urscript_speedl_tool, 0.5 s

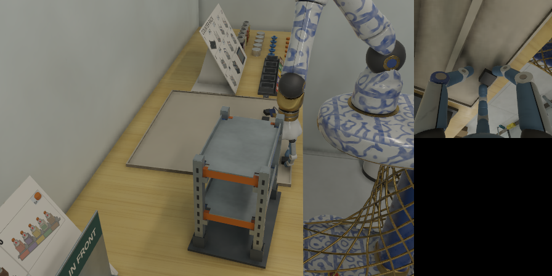R 235 725 987, 0 100 0, 98 0 -19, 39, tips 0 -28 147, 24 14 147, -24 13 147. Base. Camera 749, 0 55 84, 100 0 0

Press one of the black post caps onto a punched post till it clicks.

speedl(in_tool([0.000, 0.000, 0.000, 0.00, 0.00, 0.00]), a=5)
rq_move(227)
set_thumb([0.000, 0.000, 0.000])
set_index([-0.033, -0.018, 0.000])
set_middle([0.036, -0.018, -0.002])
set_base([0.000, 0.000, 0.000])
